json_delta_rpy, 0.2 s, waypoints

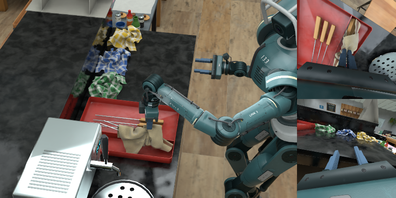R 393 -189 32, 100 1 -2, 1 -91 42, 47. L 545 355 134, 5 1 -100, -23 97 0, 4. Base. Camera 372 1545 1359, 11 -73 -67, -99 -16 1

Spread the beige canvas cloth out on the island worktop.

{"right": {"position": {"x": 0.2, "y": -0.1, "z": -0.3}, "rotation": {"roll": 0.0, "pitch": 0.1, "yaw": 0.0}}, "left": {"position": {"x": 9.1, "y": -0.8, "z": 8.4}, "rotation": {"roll": 0.3, "pitch": -1.8, "yaw": -0.8}, "grip": 0.05}, "base": {"forward": 0.0, "left": -0.1, "turn_left": 0.0}}
